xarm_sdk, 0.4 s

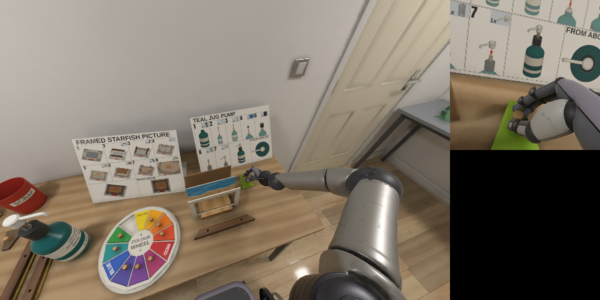R 535 -260 34, 23 54 -81, 92 -40 -1, 8, tips 13 29 104, 20 49 106, 6 50 105, -8 32 49. Base. Camera 129 -27 696, 67 -21 -71, -30 -95 0
arm.set_servo_cartesian([534.7, -259.7, 34.1, -179.6, -35.8, 66.2])
arm.set_gripper_position(89)
arm.move_thumb(12.9, 28.7, 104.4)
arm.move_index(20.2, 49.1, 105.6)
arm.move_middle(5.7, 50.5, 104.8)
arm.move_ring(-7.9, 32.0, 49.4)
base.move(0.0, 0.0, 0.0)

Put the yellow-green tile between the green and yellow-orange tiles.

arm.set_servo_cartesian([535.5, -287.5, 115.7, -178.8, -35.4, 50.0])
arm.set_gripper_position(0)
arm.move_thumb(13.7, 34.3, 102.8)
arm.move_index(19.4, 45.1, 104.2)
arm.move_middle(5.5, 48.5, 104.0)
arm.move_ring(-7.9, 32.6, 50.1)
